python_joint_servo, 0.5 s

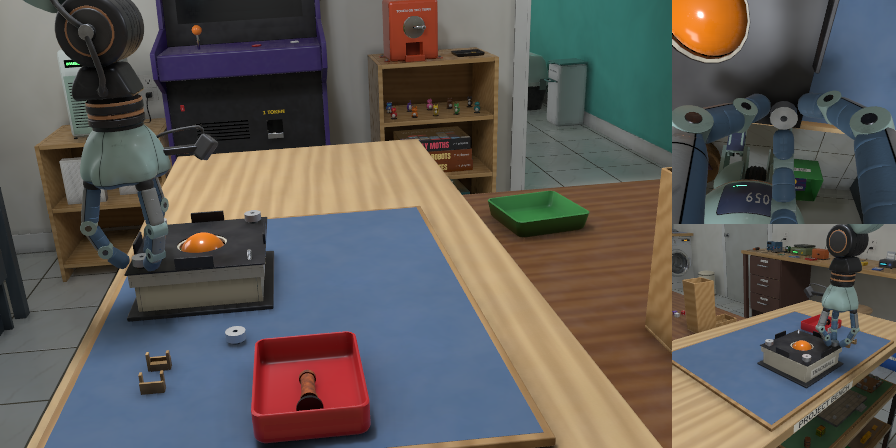R joints 4 14 120 1 37 107, 392 -29 85, 1 -1 -100, -36 -93 0, 26, tips 0 -21 146, 19 11 147, -18 10 147. Torso joints 256. Base. Camera 583 -799 388, 4 94 -35, 100 -7 -6
arm.servo_j([0.069, 0.251, 2.088, 0.009, 0.639, 1.863])
arm.gripper.move(0.026)
arm.move_thumb(0.000, -0.021, 0.146)
arm.move_index(0.019, 0.011, 0.147)
arm.move_middle(-0.018, 0.010, 0.147)
torso.move(0.256)
base.move(0.000, 0.000, 0.000)

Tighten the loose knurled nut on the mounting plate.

arm.servo_j([0.069, 0.252, 2.086, 0.008, 0.643, 0.788])
arm.gripper.move(0.027)
arm.move_thumb(0.000, -0.020, 0.146)
arm.move_index(0.019, 0.011, 0.146)
